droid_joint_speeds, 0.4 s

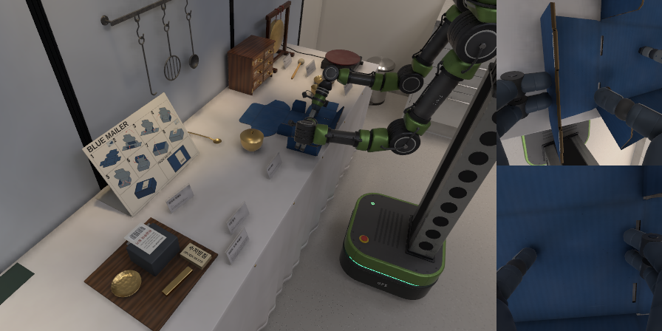R joints -12 11 83 37 -77 94, 561 -59 20, 19 -1 -98, 1 -100 2, 91, tips 0 -54 145, 12 53 147, -12 56 145. L joints 14 7 84 68 -99 76, 531 163 63, 18 -46 -87, -8 -89 45, 39, tips 0 23 129, 12 -33 131, -12 -33 132. Torso joints 618. Base. Camera 263 1371 1006, 30 -68 -67, -91 -41 1

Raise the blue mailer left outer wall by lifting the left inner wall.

[0.00, 0.00, 0.00, 0.00, 0.00, 0.00, 0.28, 0.000, 0.000, 0.000, 0.000, 0.000, 0.000, 0.000, 0.000, 0.000, -0.13, -0.07, 0.20, -0.40, 0.15, 0.11, 0.76, 0.000, -0.015, 0.000, 0.000, 0.000, 0.000, 0.000, 0.000, 0.000, 0.000, 0.000, 0.000, 0.000]
